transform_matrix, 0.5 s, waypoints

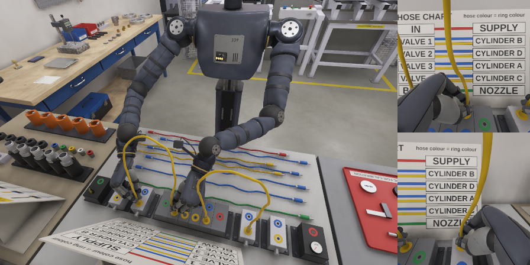R 703 -206 87, 32 53 -79, 93 -33 15, 0, tips 17 39 125, 16 55 126, 7 45 63, -10 43 56, -22 42 51. L 705 -73 86, 30 -54 -79, -94 -31 -15, 0, tips 17 -38 124, 18 -52 126, 6 -45 63, -10 -43 56, -22 -41 51. Base. Camera 940 94 674, -69 -20 -70, -24 97 -4
right matrix: 0.182 0.930 0.318 0.703 0.782 -0.333 0.527 -0.206 0.597 0.153 -0.788 0.087; gripper: 0.000; thumb: 0.017 0.039 0.125; index: 0.016 0.055 0.126; middle: 0.007 0.045 0.063; ring: -0.010 0.043 0.056; little: -0.022 0.042 0.051
left matrix: 0.166 -0.939 0.301 0.705 -0.783 -0.311 -0.539 -0.073 0.600 -0.146 -0.787 0.086; gripper: 0.000; thumb: 0.017 -0.038 0.124; index: 0.018 -0.052 0.126; middle: 0.006 -0.045 0.063; ring: -0.010 -0.043 0.056; little: -0.022 -0.041 0.051
base: 0.000 0.000 0.000

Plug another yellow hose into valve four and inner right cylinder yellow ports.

right matrix: 0.208 0.934 0.291 0.705 0.785 -0.337 0.521 -0.211 0.584 0.120 -0.803 0.072; thumb: 0.018 0.064 0.114; index: 0.021 0.029 0.115; middle: 0.007 0.044 0.063; little: -0.021 0.041 0.051
left matrix: 0.189 -0.941 0.282 0.708 -0.789 -0.316 -0.527 -0.067 0.585 -0.123 -0.802 0.071; thumb: 0.017 -0.060 0.115; index: 0.020 -0.029 0.115; middle: 0.006 -0.044 0.064; little: -0.021 -0.041 0.051
